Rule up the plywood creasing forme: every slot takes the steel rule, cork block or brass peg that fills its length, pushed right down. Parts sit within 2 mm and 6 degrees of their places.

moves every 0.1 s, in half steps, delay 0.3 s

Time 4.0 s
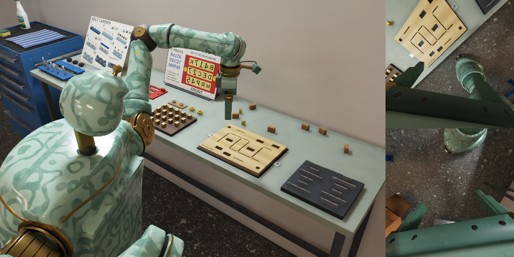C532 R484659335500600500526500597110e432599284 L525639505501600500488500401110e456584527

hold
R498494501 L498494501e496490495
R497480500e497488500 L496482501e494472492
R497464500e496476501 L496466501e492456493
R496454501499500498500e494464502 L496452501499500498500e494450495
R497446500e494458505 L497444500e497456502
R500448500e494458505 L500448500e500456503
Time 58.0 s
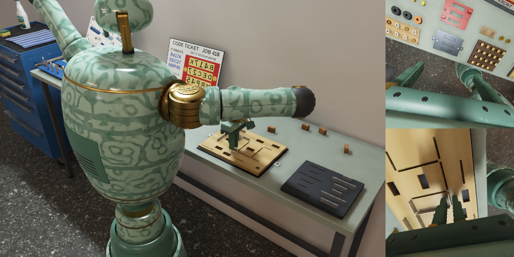C532 R531692524499600500436499424013e571613468 L408614626500600501584500446110e359555573

R588482447
R599486441
R603490441
R603496441
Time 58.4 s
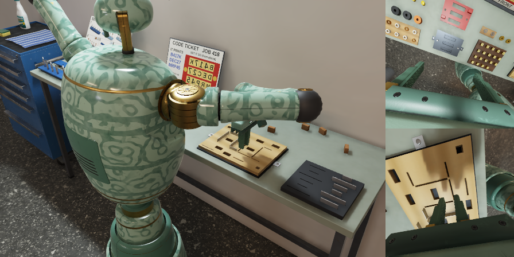C532 R545686516498600500435499424020e571610451 L408614626500600501584500446110e359555573

R604500438
R604500438e482496443
R605500439
R605500439
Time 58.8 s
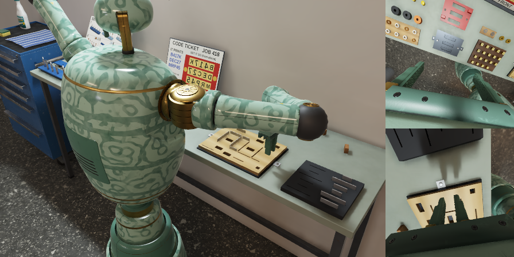C532 R565685505498600501435499424020e569610436 L408614626501600501584500446110e359555573

R602500439
R602500439
R603500441
R600502443
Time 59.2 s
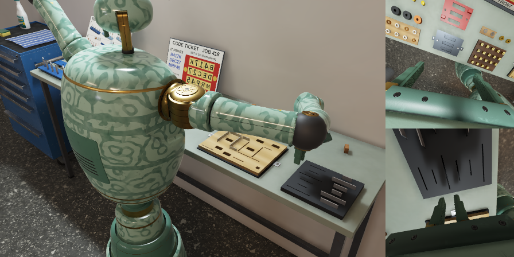C532 R588685491498600501435500424020e565610425 L408614626500600501584500446110e359555573

R592504449
R571508461
R546510475
R524510489
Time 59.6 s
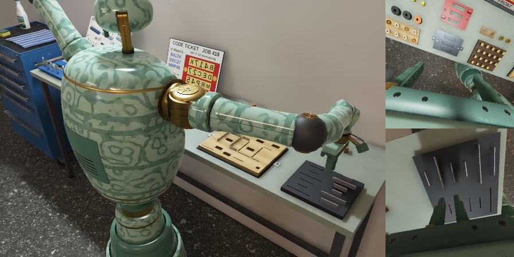C532 R611685478498600501435500424020e564611424 L408614626500600501584500446110e359555573

R508510497
hold
hold
hold
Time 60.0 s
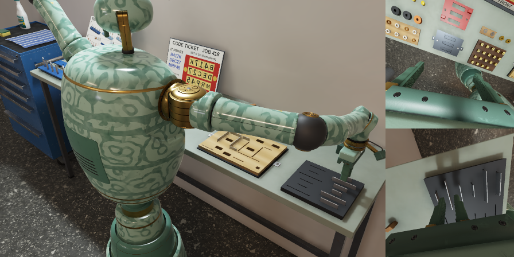C532 R620688473499600501435500424020e566612428 L408614626500600501584500446110e359555573

hold
R500514500
R500526500e506502511
R500524500500498500500
R500516500
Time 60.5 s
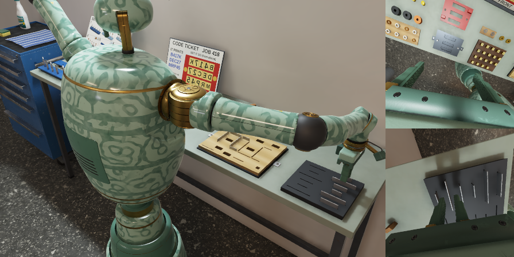C532 R620688473500600501435501424020e566613428 L408614626500600501584500446110e359555573

R499510498
R499504498500500500480
hold
hold
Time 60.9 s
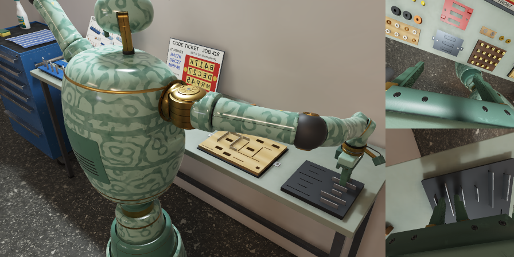C532 R620693474499600501435501424020e567613430 L408614626500600501584500446110e359555573

hold
R500498500
R500486500
R497472502
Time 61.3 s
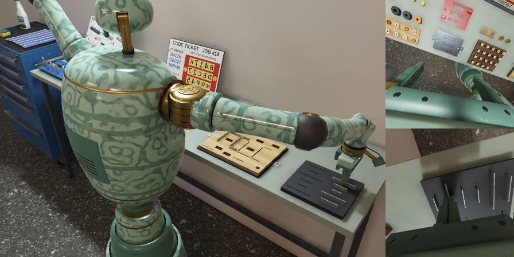C532 R620694474499600501435501424001e567613430 L408614626500600501584500446110e359555573

R488466507500504500500
R475464517500510500500
R451468535500522500500
R431472551500534500500
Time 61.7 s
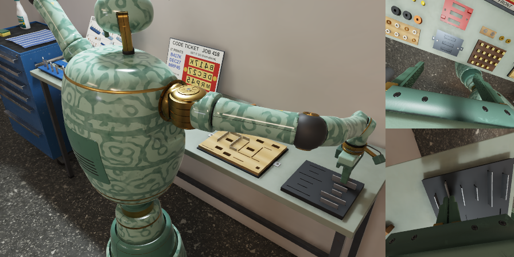C532 R619690474500600501435501424001e566612428 L408614626500600501584500446110e359555573

R416480562500546500500
R407486569500554500500
R404492572500556500500e507488515
R404498572500558500500e511488527
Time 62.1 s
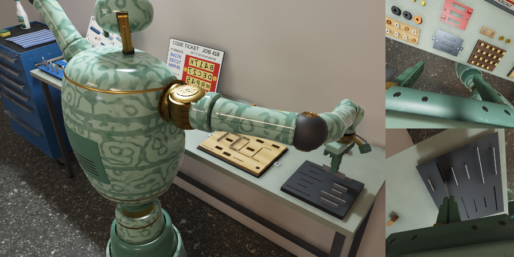C532 R607683482500600501421501438001e565610425 L408614626500600501584500446110e359555573

R403500570501558502500e515486539
R404502569500558503500e517488548
R404498572501558502500e517492558
R401498571501558502500e517488571
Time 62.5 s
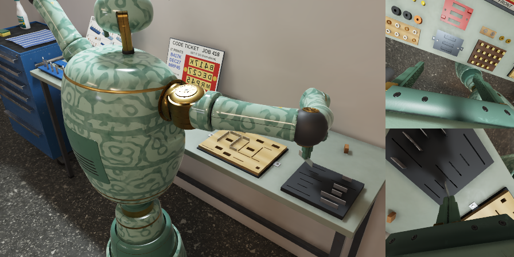C532 R589682496501600501404501472001e566609428 L408614626500600501584500446110e359555573

R403500570501558502500e514484580
R404502569501558502500e510484588
R404506569502556503500
R414510562502550503500
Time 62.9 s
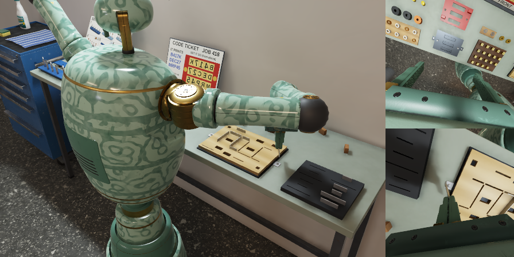C532 R568682511500600500401500516001e570606441 L408614626500600501584500446110e359555573

R435514547501538502500
R456520531501526502500
R477522516501514502500
R491522505
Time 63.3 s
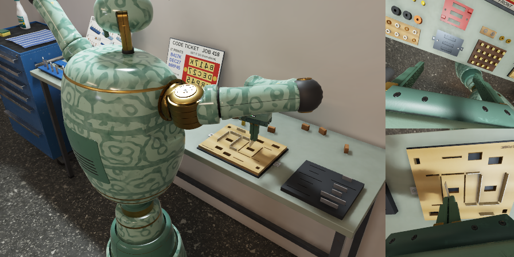C532 R546684527499600500418500557001e571603465 L408614626500600501584500446110e359555573

R498512501
R500504500
hold
hold
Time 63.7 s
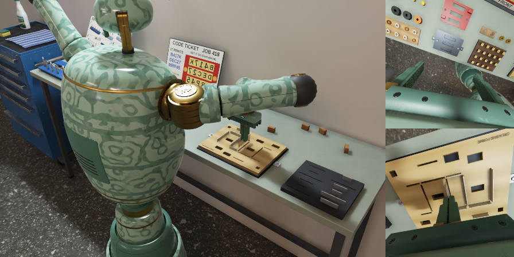C532 R542688530499600500424499565001e571605469 L408614626500600501584500446110e359555573

hold
R499504498
R499508498
R499508498
R500508500
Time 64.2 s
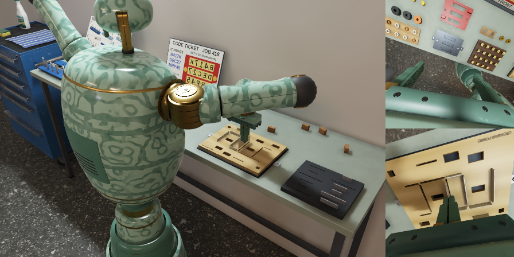C532 R542689530499600500424499565001e571605469 L408614626500600501584500446110e359555573

R500508500
R500508500
R499508498
R499508498
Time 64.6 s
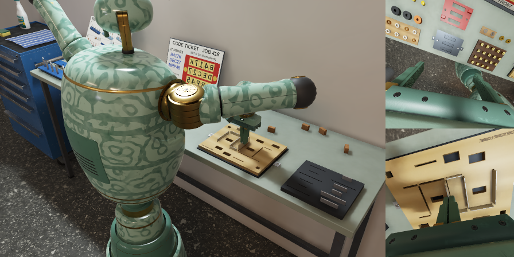C532 R541691530499600500424499565001e571607469 L408614626500600501584500446110e359555573

R500508500
R500508500
R500508500
R499508498
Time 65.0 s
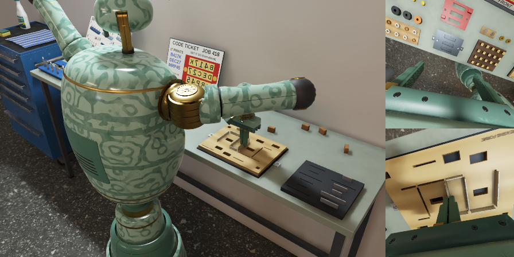C532 R541693530499600500424499565001e571608470 L408614626500600501584500446110e359555573

hold
hold
R499502498500500500512
R500500500
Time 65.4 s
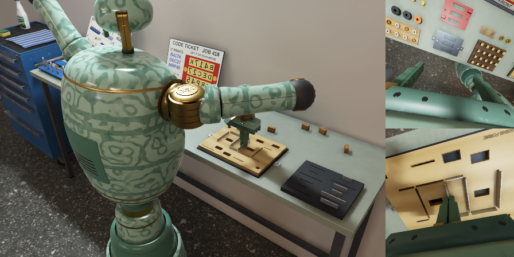C532 R541694530499600500424499565001e571609470 L408614626500600501584500446110e359555573

hold
R499496498
R499494498
R499492498
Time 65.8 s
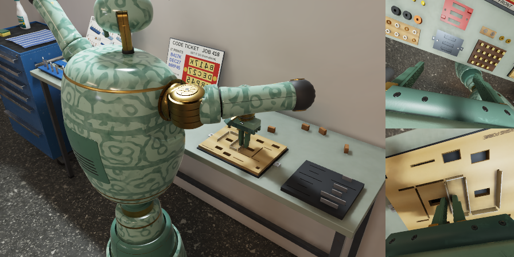C532 R541694530499600500424499565013e571609470 L408614626500600501584500446110e359555573

R502486499
R504480495
R515476481500494500500
R526474462500486500507
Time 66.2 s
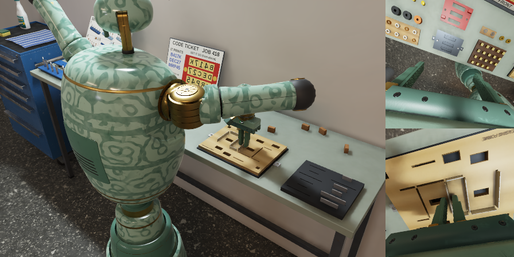C532 R541693529499600500424499565013e571608470 L408614626500600501584500446110e359555573

R544476439500472500500
R559480419499460498500
R566486409499452498500
R567492407497446500500
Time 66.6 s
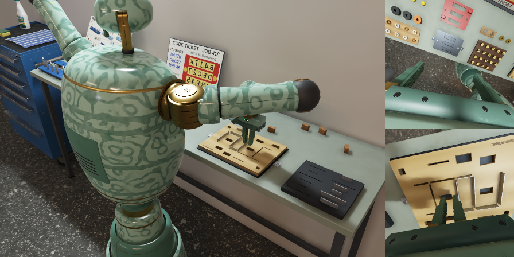C532 R547687522499600501417499555020e572606457 L408614626500600501584500446110e359555573

R568496405497444500500
R568500405497446500500
R569502403497444500500
R569502403499444498500
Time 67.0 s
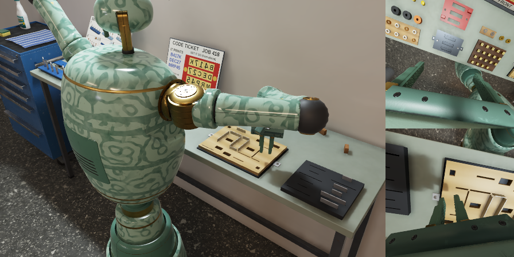C532 R560685504499600501403499524020e569607438 L408614626500600501584500446110e359555573

R569500403499444498500
R569500403499444498500
R571502405500446500500
R569502406498446501500e464510460
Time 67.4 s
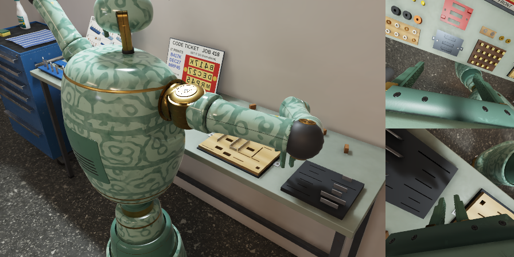C532 R575685484500600501402500482020e560610417 L408614626500600501584500446110e359555573

R566502409499446498500e471512469
R562504417499450498500e478510479
R547508433500462500500
R530510457500476500500
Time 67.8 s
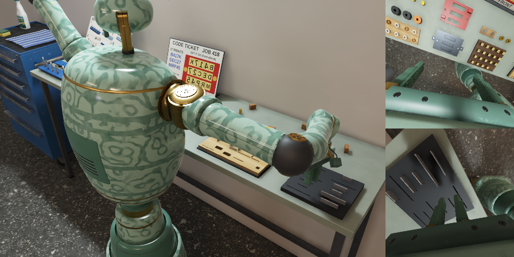C532 R592685461499600502421501439020e550613403 L408614626500600501584500446110e359555573

R517510479499488498500
R507508492499496498500
R502504499
hold
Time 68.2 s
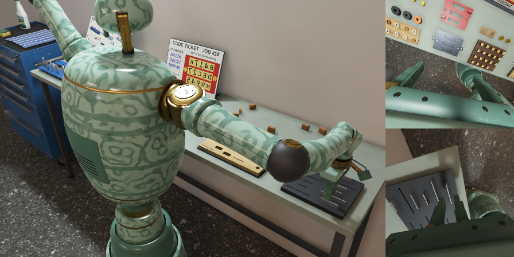C532 R600687451499600502434501425020e548614402 L408614626500600501584500446110e359555573

R500500500
hold
R500502500
R500512500
R500524500
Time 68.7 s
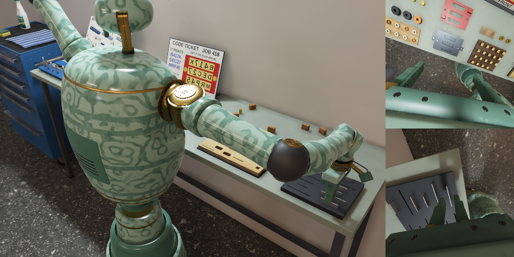C532 R600688450500600502435501424020e549614402 L408614626500600501584500446110e359555573

R499524498
R499518498
R499510498
R500502500500500500480
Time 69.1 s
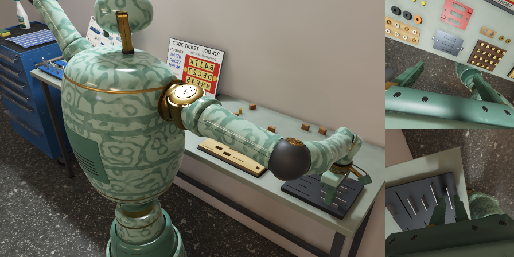C532 R600692451499600502435501424020e550614403 L408614626500600501584500446110e359555573

hold
hold
hold
R499498498
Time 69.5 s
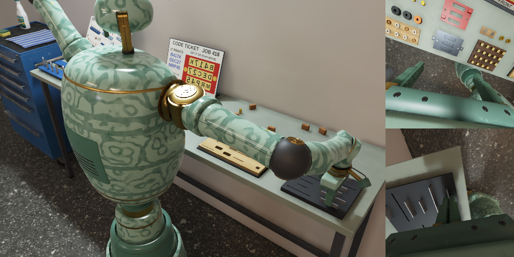C532 R600694451499600502435501424001e550614403 L408614626500600501584500446110e359555573

R499486498
R498474501
R490466510
R478464524
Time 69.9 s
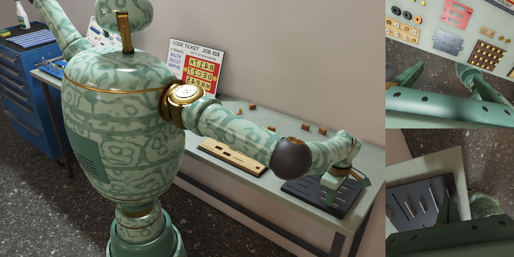C532 R600692451499600502435501424001e550614403 L408614626500600501584500446110e359555573

R457468549
R437474569
R425480583
R418488591500500500500
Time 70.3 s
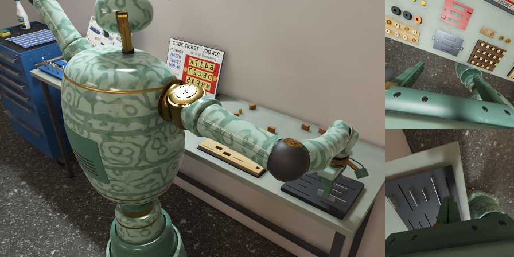C532 R597686454500600502435501424001e549613402 L408614626500600501584500446110e359555573

R417494595
R413498597
R412498596e550488568
R414500594e552482584
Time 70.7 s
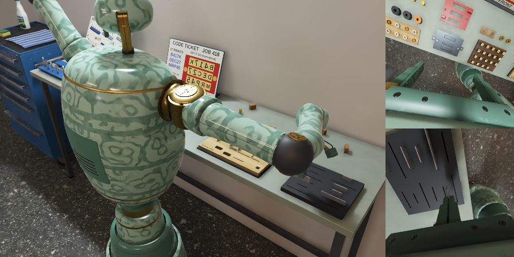C532 R578682475500600501435501424001e554612408 L408614626500600501584500446110e359555573

R417500595
R414502594
R417506592
R424510584
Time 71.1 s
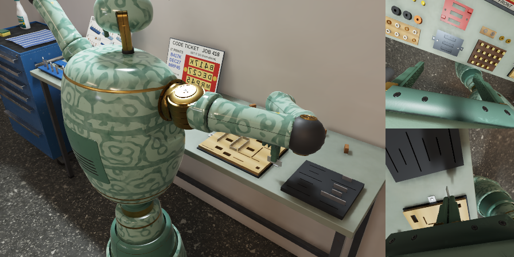C532 R561682493500600500435500424001e562609420 L408614626500600501584500446110e359555573

R439514565
R459520542
R479522522
R493522508
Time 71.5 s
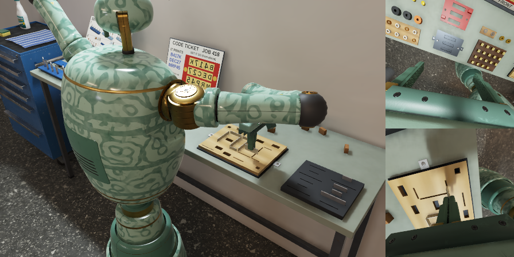C532 R544684512500600500435499424001e571607445 L408614626500600501584500446110e359555573

R498514501
hold
hold
hold
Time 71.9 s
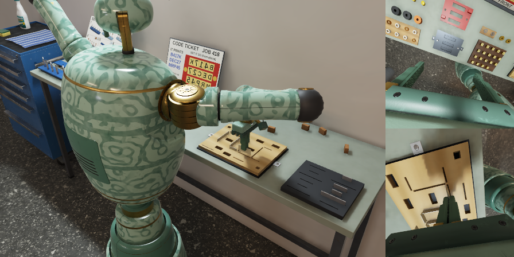C532 R540689516499600500435499424001e572609455 L408614626500600501584500446110e359555573

R500504500
R500508500
R499510498
R499510498e499498506
R500510500
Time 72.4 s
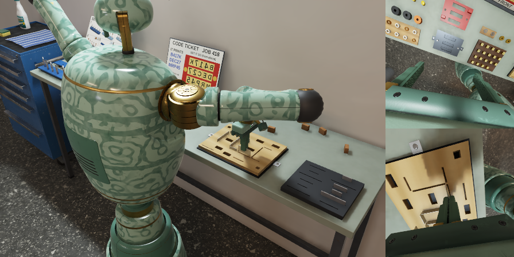C532 R540689516499600500435500424001e572609455 L408614626500600501584500446110e359555573

R500510500
R499510498
R500510500
R500510500
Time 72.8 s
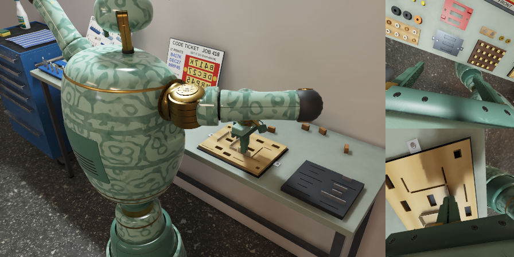C532 R540692516499600500435499424001e572610456 L408614626500600501584500446110e359555573

R499510498
hold
hold
R500502500500498500512
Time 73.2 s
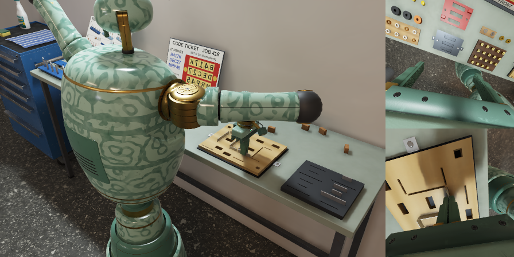C532 R540694516499600500435500424001e572611456 L408614626500600501584500446110e359555573

R500500500
R499498498
R499496498
R500494500
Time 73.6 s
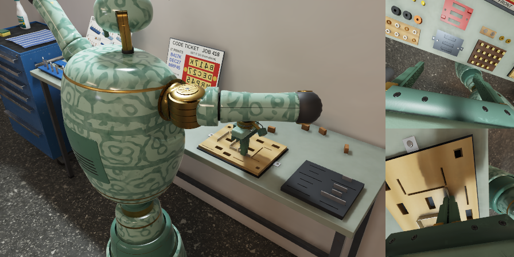C532 R540694516499600501435500424009e572611456 L408614626500600501584500446110e359555573

R500492500
R502486499
R505480496
R519476485
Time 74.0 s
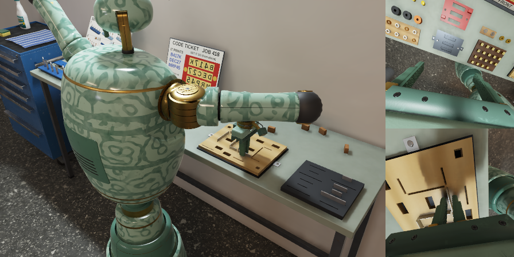C532 R540693516499600501436500423013e572611456 L408614626500600501584500446110e359555573

R539474472498502501507
R565476457
R586482444500500500500
R595486437
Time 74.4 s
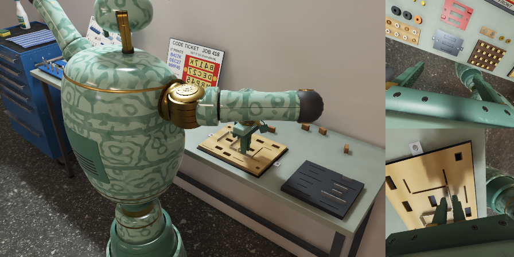C532 R542690515499600501436500423013e572609453 L408614626500600501584500446110e359555573

R598490434
R600496433499500498500
R600500433
R600500433
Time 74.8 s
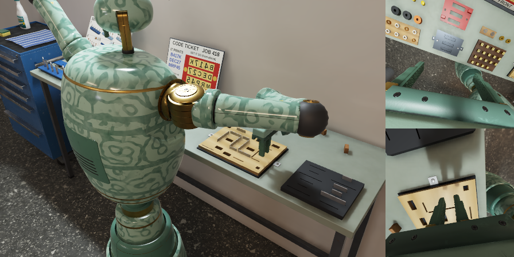C532 R562685502498600501435500424020e567609430 L408614626500600501584500446110e359555573

R600500433
R600500433
R598502434
R595502437
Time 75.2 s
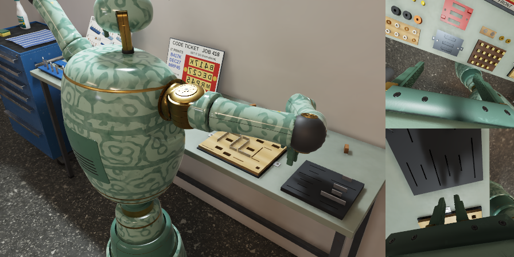C532 R582685489498600501435500424020e563610421 L408614626500600501584500446110e359555573

R589504442
R569508455
R546508472
R523510487
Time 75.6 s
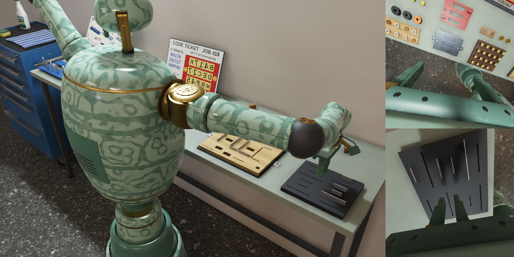C532 R606685473499600502435501424020e562611419 L408614626500600501584500446110e359555573

R508510497
hold
hold
hold
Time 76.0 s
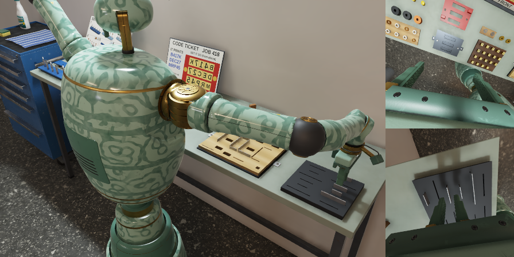C532 R615688468499600502435501424020e563611421 L408614626500600501584500446110e359555573

R500514500
R500526500e505498509
R500524500
R500516500
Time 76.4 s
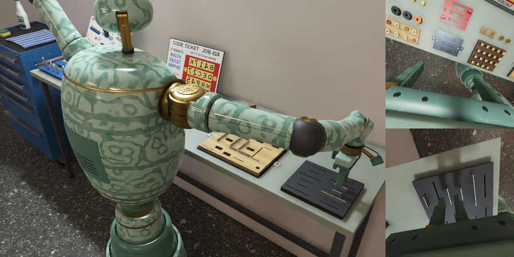C532 R615688468500600502435501424020e563611421 L408614626500600501584500446110e359555573

R500510500
R500504500500500500480
hold
hold
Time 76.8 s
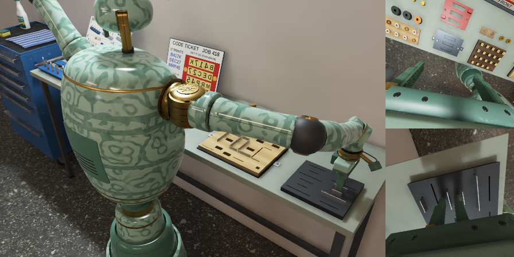C532 R615694468500600501435501424020e564612423 L408614626500600501584500446110e359554573

hold
R500496500
R500486500
R497474502
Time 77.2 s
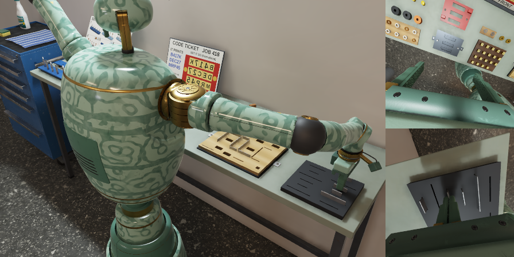C532 R615694468500600501435501424001e564612423 L408614626500600501584500446110e359554573

R485466507
R471464515
R444468528
R416472542
